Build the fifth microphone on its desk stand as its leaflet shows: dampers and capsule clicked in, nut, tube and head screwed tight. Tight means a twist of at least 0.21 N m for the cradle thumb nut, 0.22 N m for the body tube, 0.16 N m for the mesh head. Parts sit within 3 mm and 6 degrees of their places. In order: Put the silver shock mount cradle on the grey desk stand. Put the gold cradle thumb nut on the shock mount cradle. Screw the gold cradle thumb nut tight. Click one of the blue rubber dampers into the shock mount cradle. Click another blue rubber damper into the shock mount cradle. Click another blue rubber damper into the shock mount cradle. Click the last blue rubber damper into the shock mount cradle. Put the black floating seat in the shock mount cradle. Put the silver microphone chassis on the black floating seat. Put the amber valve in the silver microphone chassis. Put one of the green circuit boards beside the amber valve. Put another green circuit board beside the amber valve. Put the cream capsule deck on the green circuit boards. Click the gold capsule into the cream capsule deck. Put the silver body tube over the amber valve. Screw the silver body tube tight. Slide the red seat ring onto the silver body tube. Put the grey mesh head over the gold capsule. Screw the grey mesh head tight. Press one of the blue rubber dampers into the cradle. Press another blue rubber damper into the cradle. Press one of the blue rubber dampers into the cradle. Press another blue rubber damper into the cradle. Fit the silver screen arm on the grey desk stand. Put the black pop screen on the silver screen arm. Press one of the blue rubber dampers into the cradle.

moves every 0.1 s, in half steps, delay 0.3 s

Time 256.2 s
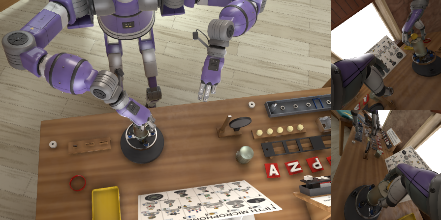C564 R484737354500600500590500456051t515512624i524577625m506578625r490540566e393685391 L541727380496598480519521596046t515484624i524423625m506423625r490460566e593702471

R500514500500548500500t503534492i499486497m500485495e511472503
R500518500501558502500r500500497e519472501
R501524497500558500500t503533492i498484497m499484496r500500497
R501524497500538500500t504533492
Ri498486498r500500497
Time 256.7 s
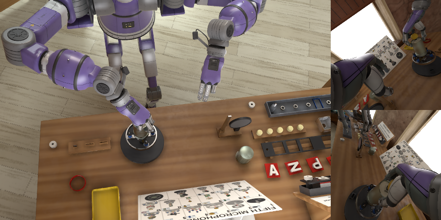C564 R484738354500600500578500437047t514515624i524576625m506577624r490540563e394681392 L541727381496598479519521596046t515484624i524423625m506423625r490460566e593702471

hold
Rt504534492m500486497r500501497
R499520498501504502500
R499520498503518501500
R497520499503534501500i499486497r500501499
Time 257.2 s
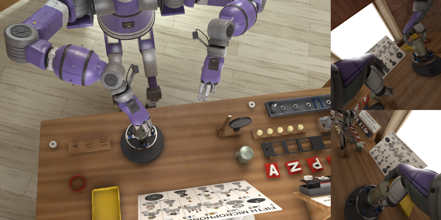C564 R484739354501600500563499422046t514514624i524574625m506576624r490540558e396678392 L541727381496598479519521596046t515484624i524423625m506423625r490460566e593702471

R497520499503542501500
R497520499501542502500e531490494
R497520499502528504500r499501499
hold
hold
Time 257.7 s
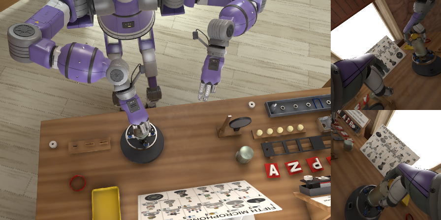C564 R484739354501600500540499408046t513514624i524574625m506576624r490542556e401676391 L541727381496598479519521596046t515484624i524423625m506423625r490460566e593702471

hold
R498520501503518501500
R498520501503536501500
R498520501503544501500
R497520499503542501500
